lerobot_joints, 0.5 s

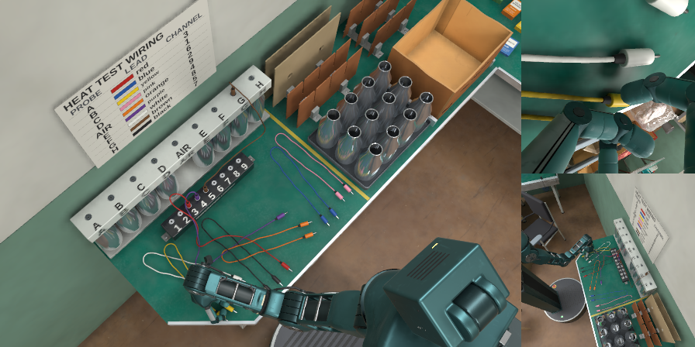R joints -23 20 83 -2 -96 -166, 395 151 4, -54 -9 -84, -83 -13 54, 32, tips 0 30 106, 19 11 137, -19 11 137. Torso joints 646. Base. Camera 190 252 1505, 24 -30 -92, -77 -64 1
{"j1.pos": -23.2, "j2.pos": 20.2, "j3.pos": 82.7, "j4.pos": -1.9, "j5.pos": -96.1, "j6.pos": -166.4, "grip.pos": 22, "thumb_x.pos": 0.0, "thumb_y.pos": 29.7, "thumb_z.pos": 106.5, "index_x.pos": 18.6, "index_y.pos": 10.7, "index_z.pos": 136.6, "middle_x.pos": -18.7, "middle_y.pos": 10.8, "middle_z.pos": 136.7, "t1.pos": 646.0, "forward.pos": 0.0, "left.pos": 0.0, "turn_left.pos": 0.0}

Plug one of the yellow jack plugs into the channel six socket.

{"j1.pos": -23.3, "j2.pos": 20.1, "j3.pos": 81.3, "j4.pos": -1.9, "j5.pos": -94.4, "j6.pos": -166.3, "grip.pos": 21, "thumb_x.pos": 0.0, "thumb_y.pos": 28.9, "thumb_z.pos": 105.8, "index_x.pos": 18.7, "index_y.pos": 10.6, "index_z.pos": 136.5, "middle_x.pos": -18.9, "middle_y.pos": 10.6, "middle_z.pos": 136.0, "t1.pos": 645.8, "forward.pos": 0.1, "left.pos": 0.0, "turn_left.pos": 0.0}
